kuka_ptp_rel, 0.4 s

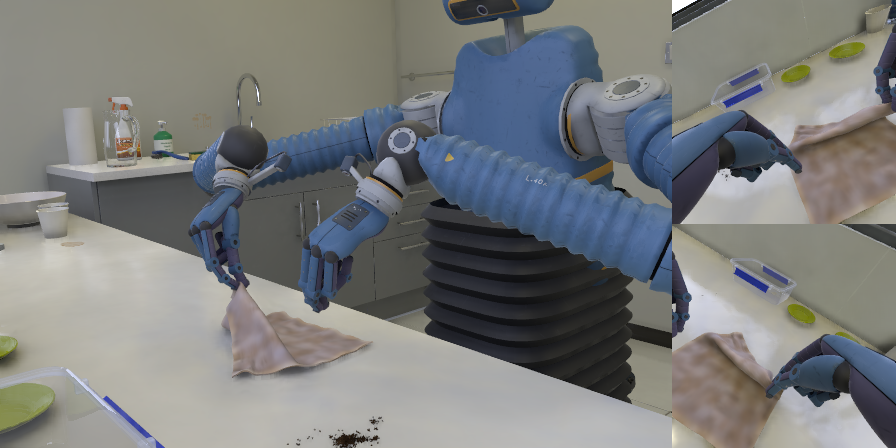R joints 83 44 -72 118 57 -70 74, 697 -48 82, -7 34 -94, 99 12 -4, 0, tips 17 35 144, 16 51 142, 6 37 68, -9 36 58. L joints 69 49 -55 126 49 -83 80, 673 140 82, 1 -34 -94, -99 -13 3, 0, tips 17 -36 143, 15 -48 142, 6 -38 72, -9 -34 60. Torso joints 219. Camera 1171 830 344, -60 -78 -18, -79 61 -5

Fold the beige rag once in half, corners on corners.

L: PTP_REL {A1 0.34, A2 -0.65, A3 -0.04, A4 -3.90, A5 4.56, A6 4.86, A7 -9.24}
L: GRIP(14.5)
L: SET_thumb({thumb_x 0.2, thumb_y 19.7, thumb_z 1.2})
L: SET_index({index_x -0.1, index_y -21.3, index_z 2.5})
L: SET_middle({middle_x -1.4, middle_y 1.3, middle_z 6.9})
L: SET_ring({ring_x 0.7, ring_y 2.1, ring_z 8.0})
